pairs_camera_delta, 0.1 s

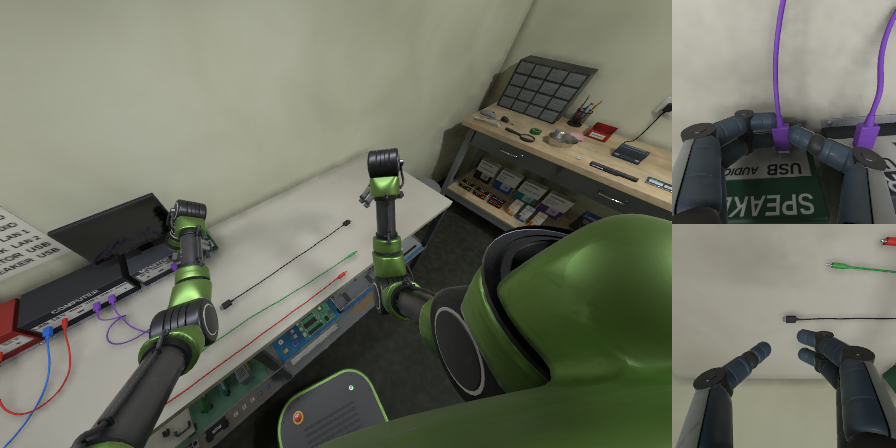R 122 -90 797, -22 46 86, -68 56 -47, 29, tips 0 -23 145, 12 22 146, -12 23 147. L -510 128 834, -2 61 79, -88 36 -30, 8, tips 0 11 127, 12 -14 131, -12 -14 131. Base. Head -24 50. Camera 1601, 0 -64 -77

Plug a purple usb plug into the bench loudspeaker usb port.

R: position x=-1 y=+0 z=+1 rotation rx=+0.0 ry=+0.1 rz=+0.0 grip=+1 thumb thumb_x=+0 thumb_y=+0 thumb_z=+0 index index_x=+0 index_y=+0 index_z=+0 middle middle_x=+0 middle_y=+0 middle_z=+0 | L: position x=-7 y=-8 z=+3 rotation rx=-1.1 ry=+1.4 rz=+0.1 grip=-8 thumb thumb_x=+0 thumb_y=-11 thumb_z=-6 index index_x=+0 index_y=+12 index_z=-6 middle middle_x=+0 middle_y=+12 middle_z=-6 | base forward=+0 left=+0 turn_left=+0.0
